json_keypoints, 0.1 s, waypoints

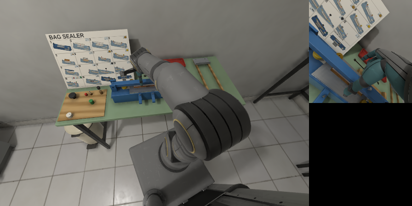R 444 1 922, 1 -1 -100, 95 -31 1, 60, tips 13 -10 103, 13 89 104, 5 37 62. Base. Head -25 57. Camera 2 129 1374, 49 -23 -84, -42 -91 0
{"arm": {"points": [442.8, 1.5, 1042.0, 406.3, 13.1, 921.4, 482.4, -11.6, 922.5], "thumb": [12.7, -9.9, 103.3], "index": [13.1, 88.5, 103.7], "middle": [5.2, 36.8, 62.5]}, "base": [0.0, 0.0, 0.000], "head": [-0.436, 0.996]}

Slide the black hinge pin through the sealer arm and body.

{"arm": {"points": [472.4, 64.4, 1050.0, 448.0, 65.5, 929.9, 498.2, 62.5, 930.2], "thumb": [12.8, 11.1, 104.5], "index": [13.2, 66.2, 105.3], "middle": [5.3, 37.0, 62.7]}, "base": [0.0, -0.5, 0.001]}
